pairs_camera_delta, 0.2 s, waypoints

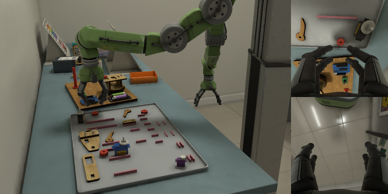R 386 35 1858, 3 93 36, -100 5 -5, 126, tips 18 -74 147, 18 74 147, -18 74 147, -18 -74 147. L -205 12 1189, 1 89 45, -96 13 -24, 36, tips 19 26 147, 18 -25 146, -18 -25 146, -18 25 146. Base. Camera 1314, -3 -93 -36

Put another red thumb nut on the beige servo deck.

R: position x=+0 y=+0 z=+0 thumb thumb_x=+0 thumb_y=+0 thumb_z=+0 index index_x=+0 index_y=+0 index_z=+0 middle middle_x=+0 middle_y=+0 middle_z=+0 ring ring_x=+0 ring_y=+0 ring_z=+0 | L: position x=-1 y=+11 z=+3 rotation rx=+0.0 ry=+0.5 rz=+0.1 thumb thumb_x=+0 thumb_y=+0 thumb_z=+0 index index_x=+0 index_y=+0 index_z=+0 middle middle_x=+0 middle_y=+0 middle_z=+0 ring ring_x=+0 ring_y=+0 ring_z=+0
